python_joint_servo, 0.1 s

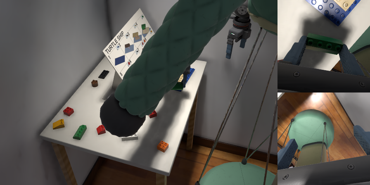R joints -30 15 -10 133 8 -101 18, 320 -224 852, 0 0 -100, -1 -100 0, 110. L joints 21 34 -72 112 30 -86 21, 434 60 767, 0 0 -100, -76 -65 0, 62. Torso joints 928. Base. Camera -155 839 1548, 56 -52 -65, -71 -70 -5
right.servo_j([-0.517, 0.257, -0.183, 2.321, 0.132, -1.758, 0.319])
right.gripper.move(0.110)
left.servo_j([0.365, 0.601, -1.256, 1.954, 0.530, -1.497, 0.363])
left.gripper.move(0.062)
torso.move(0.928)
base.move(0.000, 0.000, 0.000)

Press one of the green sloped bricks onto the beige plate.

right.servo_j([-0.517, 0.257, -0.182, 2.323, 0.132, -1.760, 0.319])
left.servo_j([0.324, 0.523, -1.182, 1.918, 0.492, -1.554, 0.602])
left.gripper.move(0.052)
torso.move(0.927)
